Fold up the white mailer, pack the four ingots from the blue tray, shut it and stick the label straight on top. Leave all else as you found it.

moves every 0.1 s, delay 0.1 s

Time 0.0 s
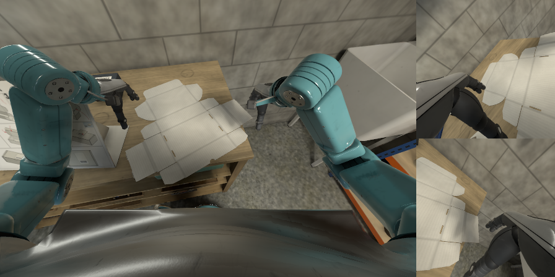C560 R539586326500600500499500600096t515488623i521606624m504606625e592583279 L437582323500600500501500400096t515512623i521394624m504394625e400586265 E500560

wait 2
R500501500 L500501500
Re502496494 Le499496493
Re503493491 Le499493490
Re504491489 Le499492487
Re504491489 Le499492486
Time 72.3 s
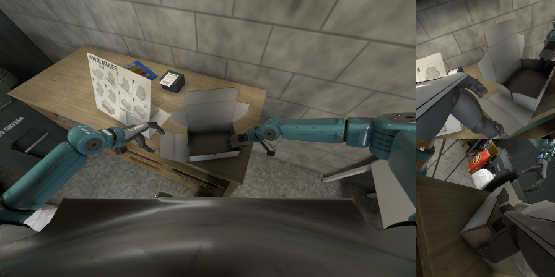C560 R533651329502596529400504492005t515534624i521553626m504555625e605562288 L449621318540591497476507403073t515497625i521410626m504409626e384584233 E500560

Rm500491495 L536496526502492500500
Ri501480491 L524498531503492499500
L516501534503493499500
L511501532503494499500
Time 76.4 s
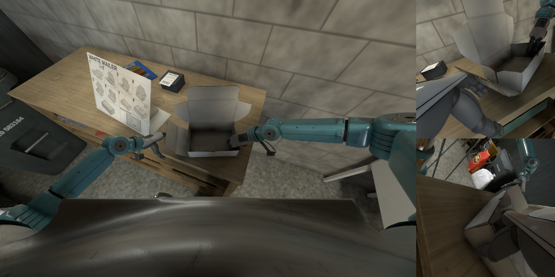C560 R533651329502596529400504493003t515535624i519554626m504554625e605562288 L452646321542590489462506408073t515497625i521410626m504409626e393592240 E500560

L525480499495492500500i500499499
L528482499495491505500
L529482500495490508500
L523475500496491511500
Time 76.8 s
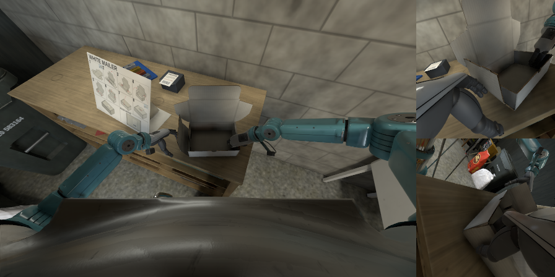C560 R533651329502596529400504493003t515535624i519554626m504554625e605562288 L463638320542590488474499403073t515497625i521410625m504409626e398595240 E500560

L516468501497493512500
L518473501497494513500
Rt501529487m500494497 L525484500497496513500
L528496500499502511500
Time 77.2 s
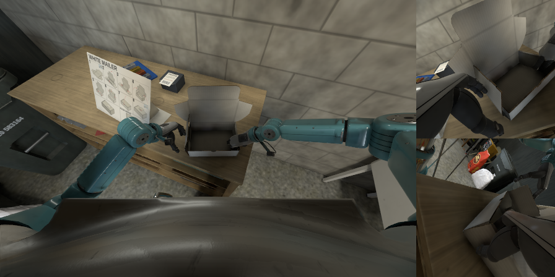C560 R533651329502596529400504493003t515535624i519553626m504553625e605562288 L471627321527595487486491401073t515497625i521409625m504409626e407599247 E500560

L527504501500510508500i501499501
L523511502499515506500
L520513503496516505500
L515514505490511506500
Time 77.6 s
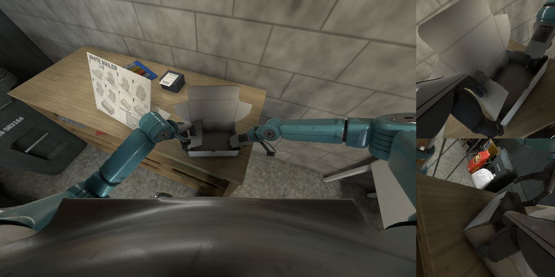C560 R533651329502596529400504493003t514535624i519553626m504553625e605562288 L481629321513598483473487404073t515497625i521409626m504409626e416600257 E500560

L509514509485506507500i501500500
L505515510482504506500
L503514510482503506500i500501500
L501513510482503506500m500496501
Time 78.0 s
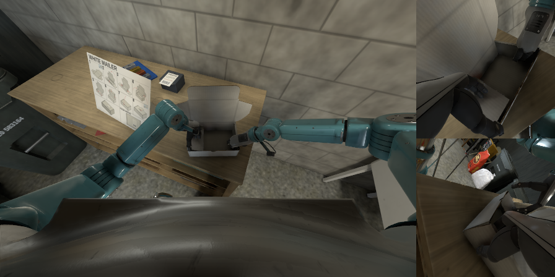C560 R533651329502596529400504493003t514535624i519553626m504553625e605562288 L484635324502592461467464413072t515497625i522409626m504412625e424597269 E500560

L501511510482503505500e517481530
L500507506489501503500e508485521
Lm499496500
hold
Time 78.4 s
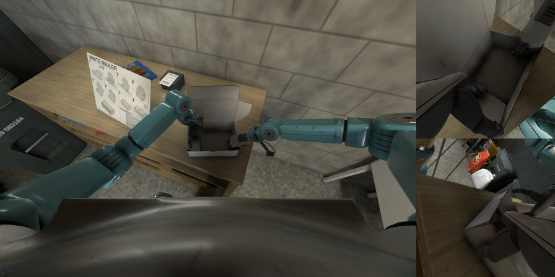C560 R533652329502596529400504493003t514535624i519553626m504554625e605562288 L484638326496583444467446423072t515497625i522409626m505411626e431591280 E500560

hold
R501502500 L497501501502507502500t500499500i499501500m499501500
R501503500 L494501502505515503500t500493500i499507500m499508500
R501504500 L493501502507518502500t500497500i500499500m499502500
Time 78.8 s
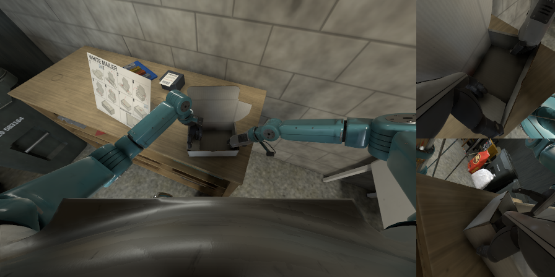C560 R533652329501596529400504493003t514535624i519554626m504554625e605562288 L484638327491584446462447424072t515497625i521410626m505410625e431591280 E500560

R501505500 L493500502507517502500t501493500i500504500m499503500
R501505500 L493501502507517501500t501483499i500511499m499507499
L494502504508518501500t502472496i499520498m499511498
L494503504508518501500t502471494i500520497m500514498
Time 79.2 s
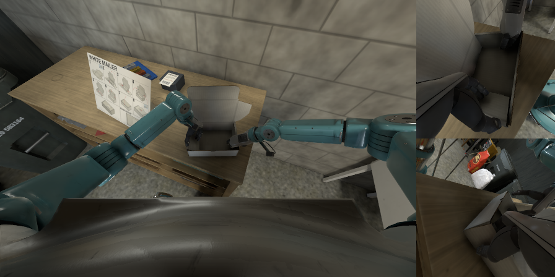C560 R533652329501595530400504493003t514535624i519553626m504554625e605563288 L481639328477588459444453432051t516483625i521420625m505415625e428590281 E500560

L494503505508517500500t499509501i500497501m499503501
L494505505508517499500t498516502
L492508505508517498500t496519501i500489501m499496502
Rt503529487i500479489m500495497 L494508504508517497500t499508500
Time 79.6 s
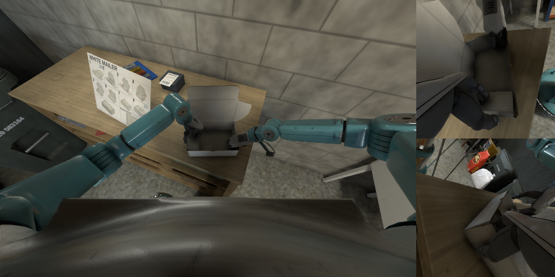C560 R533652329501595530400504493003t514535624i519553626m504554625e604563288 L479639330469592477427461444048t516484625i521422626m505422625e424589281 E500560

L494509504508516497500t500501500m499497502
L496511505509516496500t500497500m499498501
Ri499480491m500495498 L496513505509517495500
L497514505508517494500
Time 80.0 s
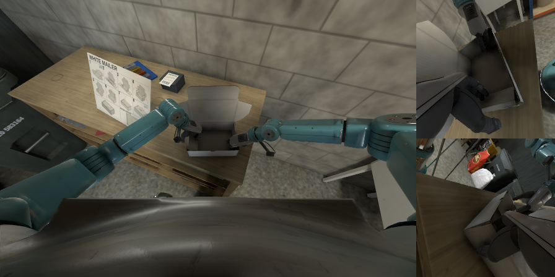C560 R533652329501595530400504493003t514535624i521554626m504554624e605563288 L478643332471596496413472459054t515488624i521420625m504418626e419589278 E500560

L497514505508516494500
Rt504528487i500478489m501496498 L497513506508515493500m500502499
L496513506508515492500
L496514506508515491500m500502499
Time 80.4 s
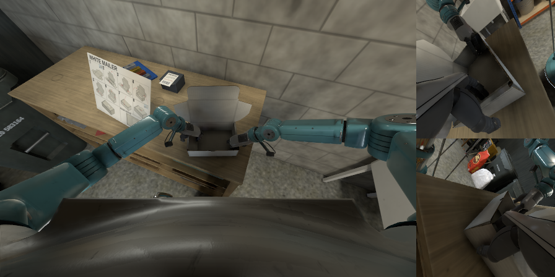C560 R533652329501595530400504493003t514536624i520554626m504554625e605563288 L477648335481597513404484478053t515487624i521420625m504418626e415590275 E500560

Ri499480490m500495498 L496513506508513491500m500502500
L498508505505508494500
L499504503502503498500
Ri498481491 Li501501501
